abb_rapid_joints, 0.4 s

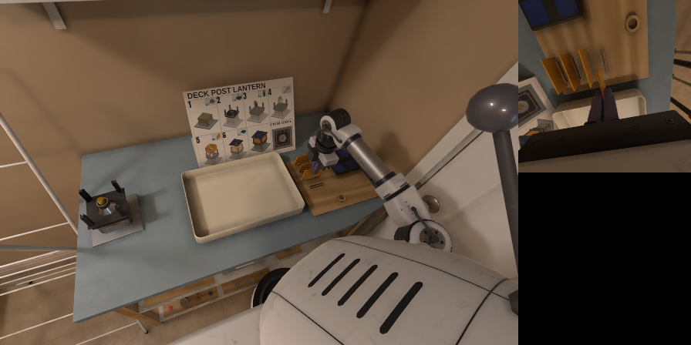R joints 93 104 -77 103 -74 99 -77, 608 -304 121, 0 -1 -100, -100 1 0, 2. Torso joints 563. Base. Camera 206 117 789, 54 -27 -80, -34 -93 9
MoveAbsJ [93.1,104.0,-77.1,103.2,-73.9,99.2,-76.8], vmax, fine, tool0;
g_MoveTo 1.8;
Set_torso [563.1];
Set_base [0.0,0.0,0.0];

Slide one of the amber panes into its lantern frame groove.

MoveAbsJ [85.5,108.3,-74.1,110.0,-68.6,98.6,-62.0], vmax, fine, tool0;
g_MoveTo 0.0;
Set_base [-0.2,-0.2,0.0];
